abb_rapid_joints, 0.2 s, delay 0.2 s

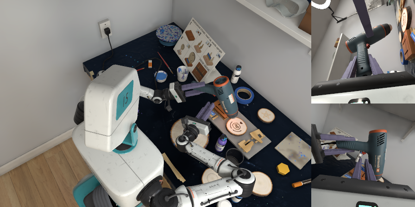R joints 80 26 -110 118 -22 -82 -93, 572 -12 164, 97 24 0, 23 -91 34, 12. L joints 60 45 -89 90 -108 -44 82, 614 75 193, 63 -66 41, 32 -26 -91, 42. Torso joints 250. Base. Camera -114 -390 1197, 38 44 -81, 76 -66 0
T_ROB_R: MoveAbsJ [80.4,26.1,-110.0,117.5,-21.7,-82.1,-93.0], vmax, fine, tool0;
T_ROB_R: g_MoveTo 11.8;
T_ROB_L: MoveAbsJ [60.2,44.7,-89.4,90.2,-107.7,-44.1,82.3], vmax, fine, tool0;
T_ROB_L: g_MoveTo 42.3;
Set_torso [249.6];
Set_base [0.0,0.0,0.0];

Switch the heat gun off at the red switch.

T_ROB_R: MoveAbsJ [81.3,23.8,-108.5,109.2,-19.7,-75.6,-91.8], vmax, fine, tool0;
T_ROB_L: MoveAbsJ [60.5,44.3,-90.1,90.0,-107.1,-45.4,82.2], vmax, fine, tool0;
T_ROB_L: g_MoveTo 32.8;
